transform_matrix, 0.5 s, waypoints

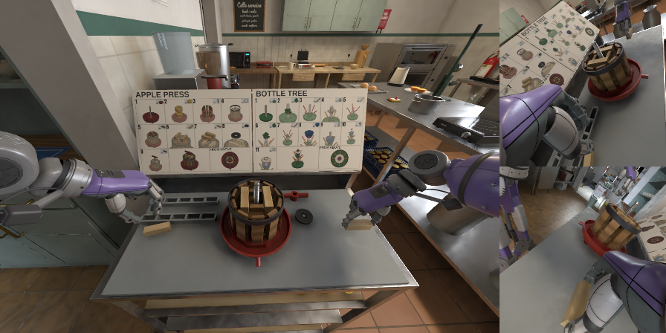R 355 -403 74, 0 0 -100, 18 98 0, 47, tips 16 4 125, 15 90 126, 6 43 65, -10 41 58. L 417 167 198, 0 0 -100, -57 82 0, 22, tips 15 -28 125, 24 -65 125, 7 -66 125, -10 -40 66. Base. Head -12 38. Camera 137 -18 518, 77 -16 -61, -21 -98 0
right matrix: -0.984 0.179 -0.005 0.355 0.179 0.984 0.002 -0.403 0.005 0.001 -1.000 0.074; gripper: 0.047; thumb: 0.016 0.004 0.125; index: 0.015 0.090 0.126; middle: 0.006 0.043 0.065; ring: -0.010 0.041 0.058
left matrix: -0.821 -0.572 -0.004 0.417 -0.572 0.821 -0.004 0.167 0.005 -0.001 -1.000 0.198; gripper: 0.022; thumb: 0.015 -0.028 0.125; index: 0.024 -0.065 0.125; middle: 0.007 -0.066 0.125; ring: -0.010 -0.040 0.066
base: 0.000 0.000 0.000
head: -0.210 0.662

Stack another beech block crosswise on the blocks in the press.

right matrix: -0.984 0.178 -0.006 0.396 0.178 0.984 0.004 -0.313 0.006 0.003 -1.000 0.158; gripper: 0.032; thumb: 0.016 0.025 0.125; index: 0.017 0.070 0.126; middle: 0.006 0.044 0.063; ring: -0.010 0.042 0.056
left matrix: -0.821 -0.572 -0.004 0.417 -0.572 0.821 -0.004 0.167 0.006 -0.001 -1.000 0.198; thumb: 0.015 -0.028 0.124; ring: -0.010 -0.040 0.065
head: -0.208 0.663
